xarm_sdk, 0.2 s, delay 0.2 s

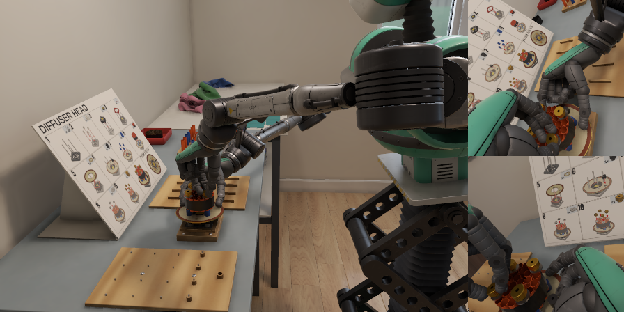R 526 90 879, 2 86 -50, 100 -2 2, 46, tips 17 5 125, 15 89 126, 6 44 74, -10 40 66, -21 39 59. L 506 137 931, -1 0 -100, -67 74 1, 7, tips 15 -36 124, 23 -60 125, 6 -56 124, -10 -43 56, -22 -42 51. Base. Camera 375 927 1296, 8 -94 -34, -100 -8 -2
right.set_servo_cartesian([526.1, 90.3, 878.9, 178.3, -59.7, 90.5])
right.set_gripper_position(411)
right.move_thumb(17.2, 4.7, 125.0)
right.move_index(14.8, 88.7, 125.9)
right.move_middle(6.2, 43.6, 74.0)
right.move_ring(-9.5, 39.8, 66.2)
right.move_little(-21.3, 39.3, 59.3)
left.set_servo_cartesian([505.8, 137.3, 930.7, 179.5, -0.3, -138.0])
left.set_gripper_position(64)
left.move_thumb(15.4, -35.8, 123.9)
left.move_index(23.3, -59.8, 125.2)
left.move_middle(6.1, -56.2, 123.6)
left.move_ring(-9.8, -42.8, 56.0)
left.move_little(-22.1, -42.3, 50.5)
base.move(0.0, 0.0, 0.0)

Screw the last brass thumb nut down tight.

right.set_servo_cartesian([525.9, 91.0, 874.1, 179.1, -59.3, 89.8])
right.move_thumb(15.4, 4.7, 123.9)
right.move_index(12.9, 88.2, 124.9)
right.move_middle(6.2, 43.6, 74.1)
right.move_little(-21.1, 39.3, 58.9)
left.set_servo_cartesian([507.1, 136.5, 930.5, 179.7, -0.1, -180.8])
left.set_gripper_position(0)
left.move_thumb(13.3, -44.3, 121.4)
left.move_index(22.3, -53.8, 123.3)
left.move_middle(6.1, -54.2, 123.6)
left.move_ring(-9.9, -43.0, 56.1)
left.move_little(-21.5, -41.8, 50.9)
base.move(0.1, -0.1, 0.0)
